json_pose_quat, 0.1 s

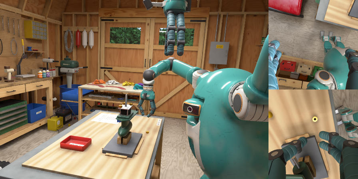R 337 -275 143, 1 0 -100, -90 43 -1, 23, tips 0 -21 146, 12 20 147, -12 20 147. L 304 316 505, 0 0 -100, 0 -100 0, 126, tips 0 75 145, 12 -74 147, -12 -74 147. Base. Camera 384 862 485, 3 -98 -17, -100 -4 5
{"right": {"position": [0.337, -0.275, 0.143], "rotation": [0.007, -0.532, 0.846, -0.002], "gripper": 0.023, "thumb": [0.000, -0.021, 0.146], "index": [0.012, 0.020, 0.147], "middle": [-0.012, 0.020, 0.147]}, "left": {"position": [0.304, 0.316, 0.505], "rotation": [0.000, -1.000, -0.001, -0.001], "gripper": 0.126, "thumb": [0.000, 0.075, 0.145], "index": [0.012, -0.074, 0.147], "middle": [-0.012, -0.074, 0.147]}, "base": [0.000, 0.000, 0.000]}

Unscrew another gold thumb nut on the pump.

{"right": {"position": [0.356, -0.251, 0.193], "rotation": [0.004, -0.393, 0.919, 0.000], "gripper": 0.024, "middle": [-0.012, 0.019, 0.147]}, "left": {"position": [0.305, 0.316, 0.505]}}
